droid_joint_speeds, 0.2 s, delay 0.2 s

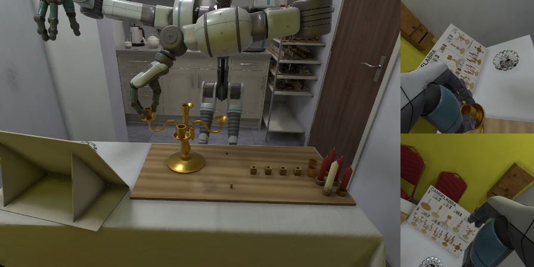R joints 33 97 14 114 89 -72 26, 604 -509 487, 0 0 -100, 100 0 0, 119, tips 21 -14 152, 30 130 154, 6 130 155. L joints 121 16 -101 106 65 -55 49, 637 -217 241, 1 5 -100, -64 77 4, 16, tips 22 -39 153, 34 -75 155, 9 -76 154. Torso joints 455. Base. Camera 1419 96 565, -88 -14 -46, -16 99 1

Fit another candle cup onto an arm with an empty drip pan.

[0.01, 0.00, 0.00, 0.00, 0.00, -0.01, 0.00, 0.00, 0.000, 0.000, 0.000, 0.000, 0.000, 0.000, 0.000, 0.000, 0.000, -0.21, -0.01, 0.23, -0.35, 1.07, -0.07, -2.00, 0.99, 0.000, 0.000, 0.000, 0.000, 0.000, 0.000, 0.000, 0.000, 0.000, 0.000, 0.000, 0.000, 0.00]
